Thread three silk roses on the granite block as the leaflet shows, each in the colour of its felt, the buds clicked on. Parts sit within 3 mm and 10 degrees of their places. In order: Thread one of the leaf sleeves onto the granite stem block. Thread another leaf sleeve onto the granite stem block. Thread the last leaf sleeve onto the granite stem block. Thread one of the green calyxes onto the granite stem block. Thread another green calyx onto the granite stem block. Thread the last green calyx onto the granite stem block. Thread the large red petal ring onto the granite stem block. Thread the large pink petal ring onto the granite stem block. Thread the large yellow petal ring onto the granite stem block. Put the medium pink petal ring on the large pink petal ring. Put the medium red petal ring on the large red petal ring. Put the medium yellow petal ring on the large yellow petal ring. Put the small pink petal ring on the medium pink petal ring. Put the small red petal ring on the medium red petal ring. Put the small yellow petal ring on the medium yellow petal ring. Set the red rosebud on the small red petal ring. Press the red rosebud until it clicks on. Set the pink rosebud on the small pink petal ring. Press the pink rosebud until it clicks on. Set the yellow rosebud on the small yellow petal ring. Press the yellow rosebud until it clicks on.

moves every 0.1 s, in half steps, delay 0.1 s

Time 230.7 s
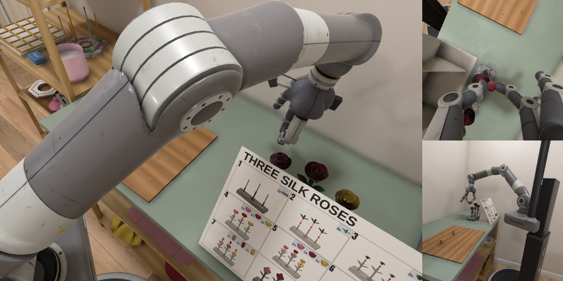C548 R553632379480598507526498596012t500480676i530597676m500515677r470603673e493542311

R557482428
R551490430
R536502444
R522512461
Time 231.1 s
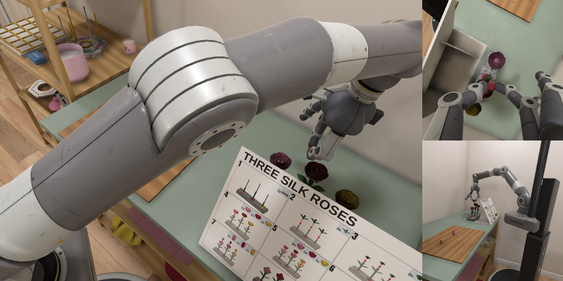C548 R566628363480598507526498596012t500480676i530597676m500515677r470603673e497545306

R510510482
hold
hold
hold
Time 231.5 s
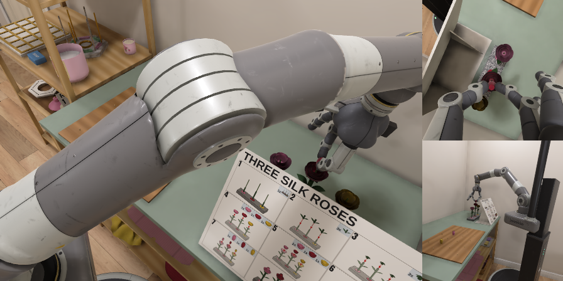C548 R569630358480598507526498597012t500480676i530597676m500515677r470603673e498546304

R500506500
R498512499
R500518497
R500518500
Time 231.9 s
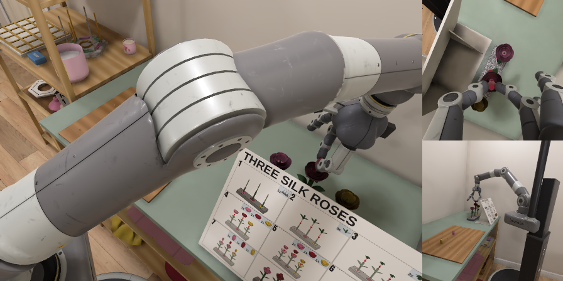C548 R569631358480598507526499596012t500480676i530597676m500515677r470603673e498546304

hold
R500502500
hold
R500500500
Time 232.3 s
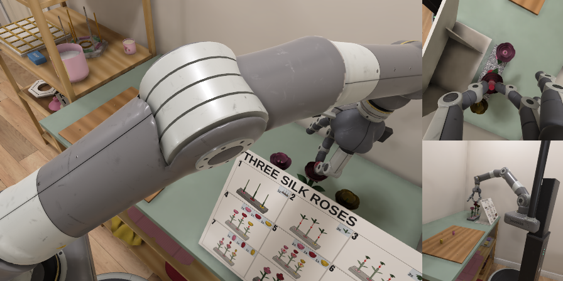C548 R569634358480598507526499597012t500480676i530597676m500515677r470603673e499547304

Rt500507497m500491496r500504498
Rt500502499m500497499r500501499
R498502499t500499500m500501500r500501500
R500504497t500498500m500502500r500499501
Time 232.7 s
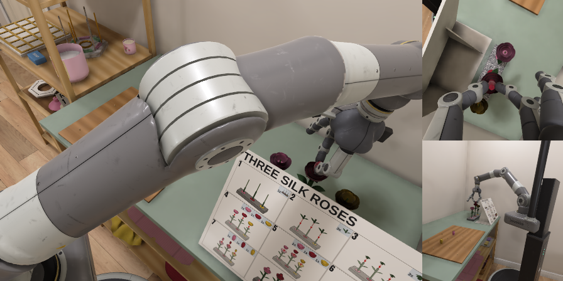C548 R569634358480598507526499596012t500480676i530597676m500515678r470604673e499547304

Rt500497500m500502500r500496503
R500502500
Ri500507497m500503500r500505497
Rt500501500i500515491r500509494
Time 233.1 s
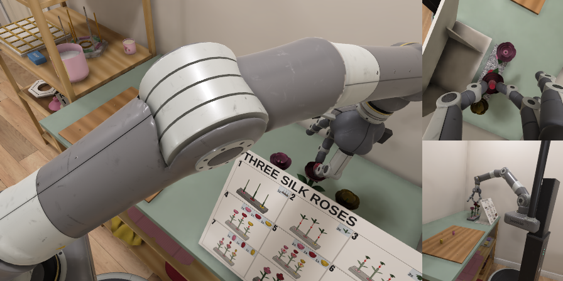C548 R569634357480598507526499596017t500477676i530597676m500518678r470601675e499547304

Rt500501500i500515491r500517488
Rt500504500i500521484m500496500r500520485
Rt500505500
R500502500
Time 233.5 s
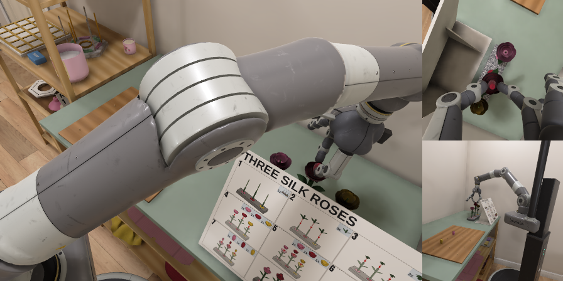C548 R569634357480598507526499596018t500478676i530614666m500519678r470615665e499547304

Rt500505500m500495500
Rt500504499i500501499m500493498r500500499
Rt500514494i500495505m500477489r500496504
R500504500t500521490i500493506m500467482r500493506
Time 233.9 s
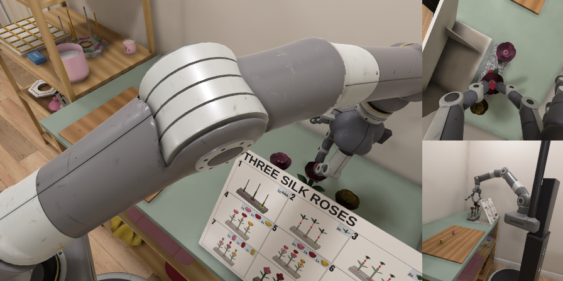C548 R569634357480598507526498596011t500481676i530624657m500516678r470624658e499547304

R498510499t500517492i500493506m500473486r500492506
R498518499t500514494i500493505m500478490r500493506
R498528499t500509497i500499501m500483494
R497536500t500506498i500503498m500489496r500503497
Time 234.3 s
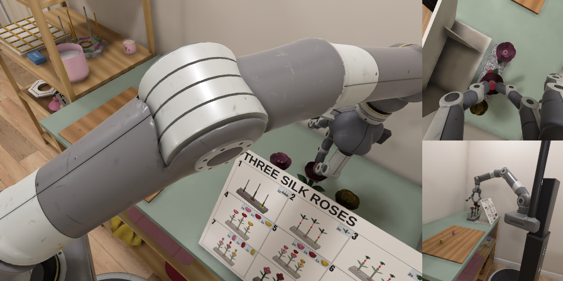C548 R569635358481598507526498596008t500483675i530613666m500515677r470613667e499547304

R497536500t500503499i500506495m500493498r500505496
R498532499
R500516500t500503500i500505496r500507495
R500502500
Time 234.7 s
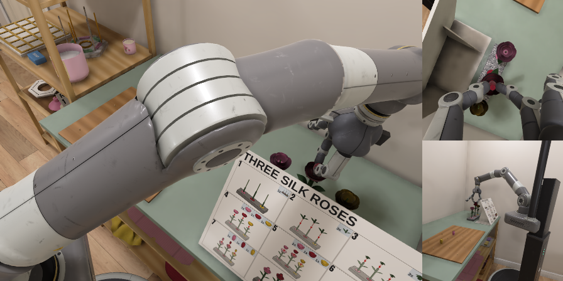C548 R569636357481598508527498596010t500483674i530614666m500516677r470614666e499547304

R501500498i500506495
Rt500504499r500502498
hold
Rr500499500
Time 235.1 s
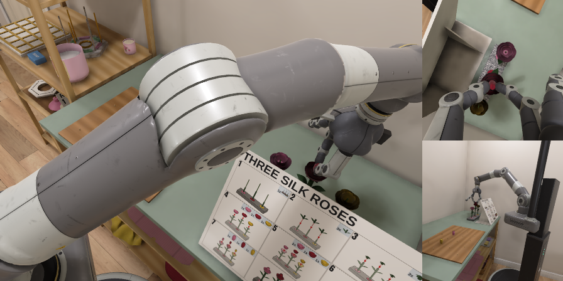C548 R569635357480598507526498596010t500482675i530617664m500516677r470619662e499547304

Rr500498502
R500500500
R500496500r500497502
R500490500i500503497r500500499e501500493
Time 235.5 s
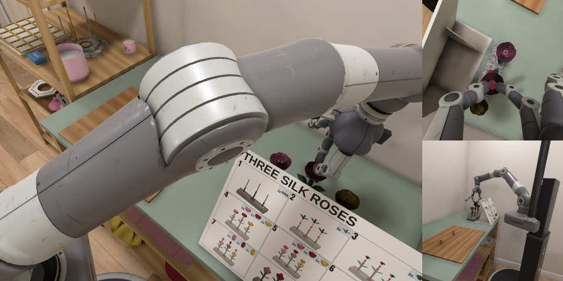C548 R569635357480598507526498596010t500482675i530616665m500516678r470618663e499547304

R500486500i500502498r500500499
R501488498t500504499i500501499r500495503
R500494500i500501499
Ri500501499m500497500r500494504
